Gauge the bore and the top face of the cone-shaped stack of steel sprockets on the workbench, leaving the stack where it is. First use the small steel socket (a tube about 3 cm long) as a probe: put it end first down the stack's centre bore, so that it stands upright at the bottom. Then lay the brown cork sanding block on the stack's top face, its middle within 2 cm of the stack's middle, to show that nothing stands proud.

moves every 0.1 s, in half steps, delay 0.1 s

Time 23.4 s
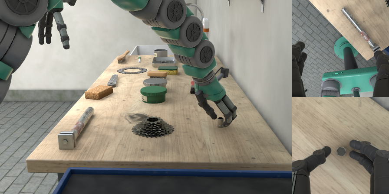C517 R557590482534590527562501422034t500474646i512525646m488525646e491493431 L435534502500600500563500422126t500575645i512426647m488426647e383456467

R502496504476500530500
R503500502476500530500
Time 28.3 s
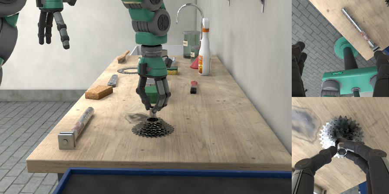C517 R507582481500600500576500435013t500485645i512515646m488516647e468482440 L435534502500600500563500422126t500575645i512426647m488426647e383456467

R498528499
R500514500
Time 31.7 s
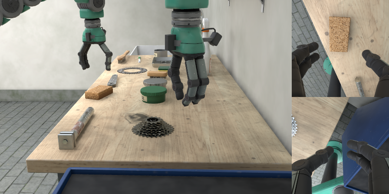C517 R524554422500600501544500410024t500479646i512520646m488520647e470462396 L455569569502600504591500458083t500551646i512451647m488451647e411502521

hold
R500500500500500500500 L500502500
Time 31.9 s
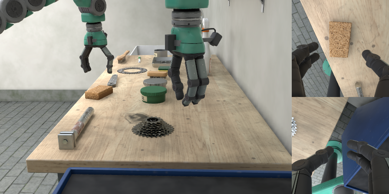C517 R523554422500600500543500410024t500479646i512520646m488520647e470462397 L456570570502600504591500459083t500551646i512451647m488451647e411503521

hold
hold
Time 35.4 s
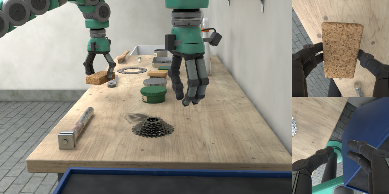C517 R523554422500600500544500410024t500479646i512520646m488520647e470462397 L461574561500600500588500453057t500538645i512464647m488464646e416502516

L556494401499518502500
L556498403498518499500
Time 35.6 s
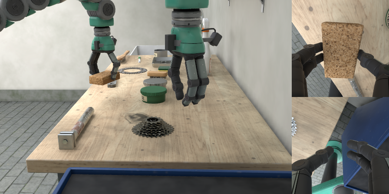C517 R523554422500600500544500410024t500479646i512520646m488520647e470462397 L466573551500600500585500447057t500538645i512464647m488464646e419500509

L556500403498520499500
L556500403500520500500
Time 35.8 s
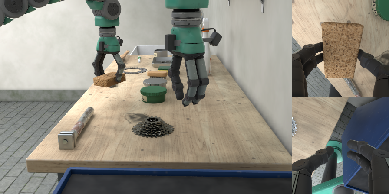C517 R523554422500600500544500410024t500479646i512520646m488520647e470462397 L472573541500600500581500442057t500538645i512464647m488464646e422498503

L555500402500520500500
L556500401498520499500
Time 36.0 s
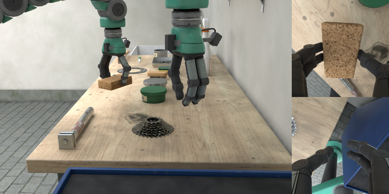C517 R523554422500600500544500410024t500479646i512520646m488520647e470462397 L478573531500600501577501436057t500538645i512464647m488464646e426497496

L555500402498520499500
L556500401500520500500
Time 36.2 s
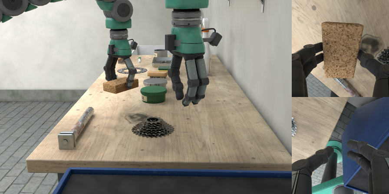C517 R523554422500600500544500410024t500479646i512520646m488520647e470462397 L484573521500600500572500430057t500538645i512464647m488464646e429497490

L555500402500520500500
L556500401500518500500
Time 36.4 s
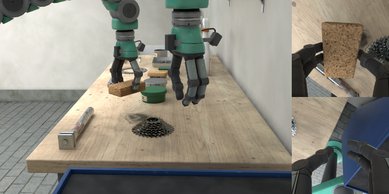C517 R523554422500600500544500410024t500479646i512520646m488520647e470462397 L490573510500600500567500425057t500538645i512464647m488464646e433498483

L555500405498516499500
L556506403498516499500
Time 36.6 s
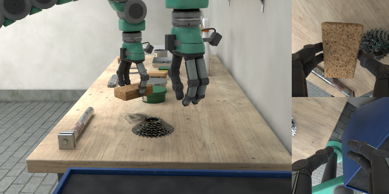C517 R523554422500600500544500410024t500479646i512520646m488520647e470462397 L495572500500600501562501421057t500538645i512464647m488464646e437500478

L552512410500514500500
L544514421500510500500e536528454
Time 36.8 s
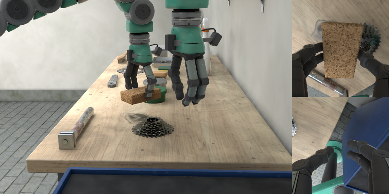C517 R523554422500600500544500410024t500479646i512520646m488520647e470462397 L501573490500600500557500418057t500538645i512464647m488464646e442504473

L532520442e528520463
L518514469e515510479
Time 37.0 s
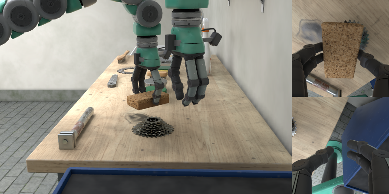C517 R523554422500600500544500410024t500479646i512520646m488520647e470462397 L505575483500600500555500416057t500538645i512464647m488464646e445506469

L507506488
hold
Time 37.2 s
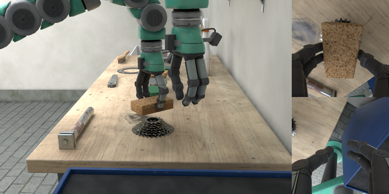C517 R523554422500600500544500410024t500479646i512520646m488520647e470462397 L507576480500600500555500416057t500538645i512464647m488464646e446507468

hold
L499516502
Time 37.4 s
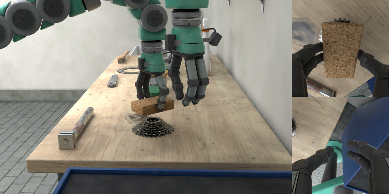C517 R523554422500600500544500410024t500479646i512520646m488520647e470462397 L507576480500600500555500416057t500538645i512464647m488464646e445507468

L499532502
L500538500
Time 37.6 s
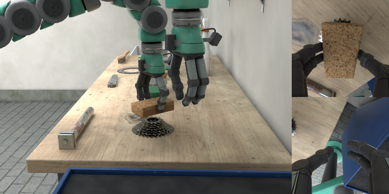C517 R523554422500600500544500410024t500479646i512520646m488520647e470462397 L507579480500600500555500416057t500538645i512464647m488464646e445507467

L500532500
L500518500
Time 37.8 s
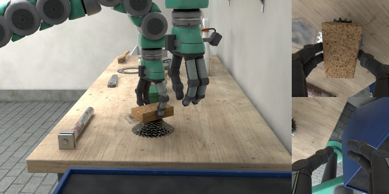C517 R523554422500600500544500410024t500479646i512520646m488520647e470462397 L507583480500600500555500416057t500538645i512464647m488464646e446508467

hold
hold
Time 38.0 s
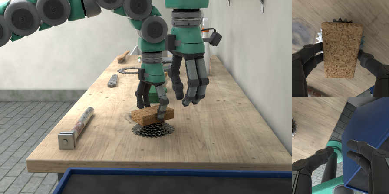C517 R523554422500600500544500410024t500479646i512520646m488520647e470462397 L507584480500600500555500416057t500538645i512464647m488464646e446508467

hold
Lt500493499i500506499m500506499
Lt500501500i500501500m500501500
Li500499500m500499500
Lt500501500i500498500m500498500
Lt500501500i500497500m500497500
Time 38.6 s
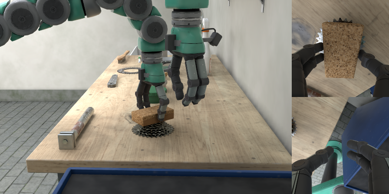C517 R523554422500600500544500410024t500479646i512520646m488520647e470462397 L507584480500600500555500416061t500540645i512462647m488462647e445508467

Lt500502500i500497500m500497500
Lt500508500i500492500m500492500
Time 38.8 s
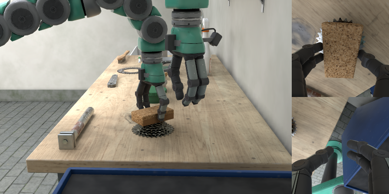C517 R523554422500600500544500410024t500479646i512520646m488520647e470462397 L507584480500600500555500416063t500541645i512461647m488461647e445508467

Lt500507500m500493500
Lt500505500
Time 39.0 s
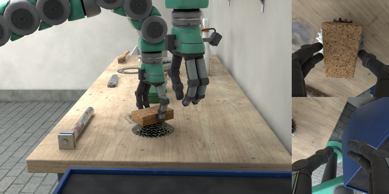C517 R523554422500600500544500410024t500479646i512520646m488520647e470462397 L507584480500600500555500416073t500546646i512456647m488456647e445508467

Lt500501500
L500488500
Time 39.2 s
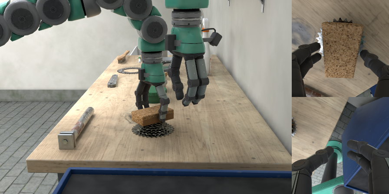C517 R523554422500600500544500410024t500479646i512520646m488520647e470462397 L507584480500600500555500416076t500547645i512454647m488454647e445508467

L500466500
L492444498
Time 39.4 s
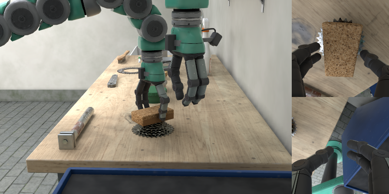C517 R523554422500600500544500410024t500479646i512520646m488520647e470462397 L507581480500600500555500416076t500547645i512454647m488454647e445507467

L478426494
L461422491
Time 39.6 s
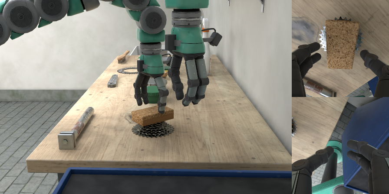C517 R523554422500600500544500410024t500479646i512520646m488520647e470462397 L505574480500600500555500416076t500547645i512454647m488454647e443503467

L444428486
L438438483
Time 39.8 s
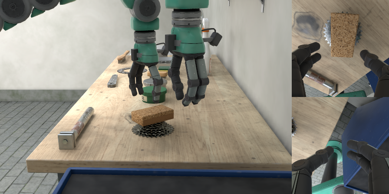C517 R523554422500600500544500410024t500479646i512520646m488520647e470462397 L499566478500600500555500416076t500547645i512454647m488454647e438494464

L440452484
L455468490
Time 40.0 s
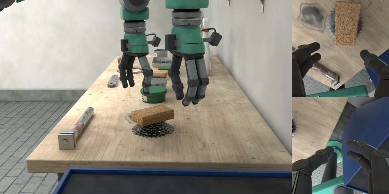C517 R523554422500600500544500410024t500479646i512520646m488520647e470462397 L493561477500600500555500416076t500547645i512454647m488454647e432487462

L478482494
L494500499
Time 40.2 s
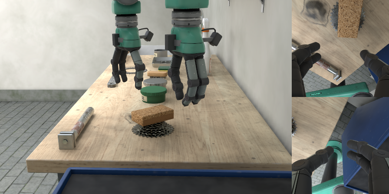C517 R523554422500600500544500410024t500479646i512520646m488520647e470462397 L490558476501600500555500416076t500547645i512454647m488454647e429484461

hold
hold
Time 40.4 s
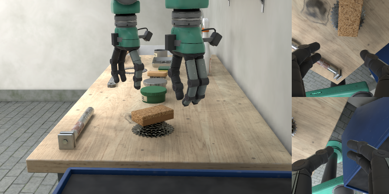C517 R523554422500600500544500410024t500479646i512520646m488520647e470462397 L490559476500600500555500416076t500547645i512454647m488454647e429484461

hold
hold
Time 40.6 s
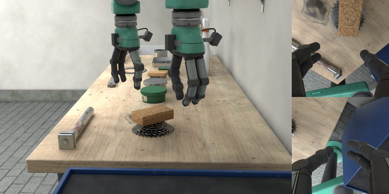C517 R523554422500600500544500410024t500479646i512520646m488520647e470462397 L490559476500600500555500416076t500547645i512454647m488454647e429484461

hold
hold
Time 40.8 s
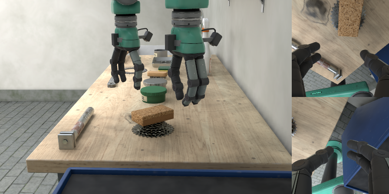C517 R523554422500600500544500410024t500479646i512520646m488520647e470462397 L490559476500600500555500416076t500547645i512454647m488454647e429484461

hold
hold
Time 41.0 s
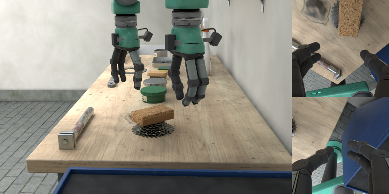C517 R523554422500600500544500410024t500479646i512520646m488520647e470462397 L490559476500600500555500416076t500547645i512454647m488454647e429484461

hold
hold
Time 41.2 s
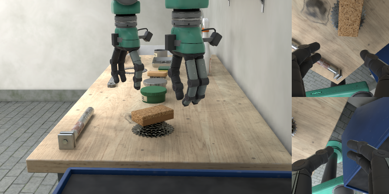C517 R523554422500600500544500410024t500479646i512520646m488520647e470462397 L490559476500600500555500416076t500547645i512454647m488454647e429484461

done
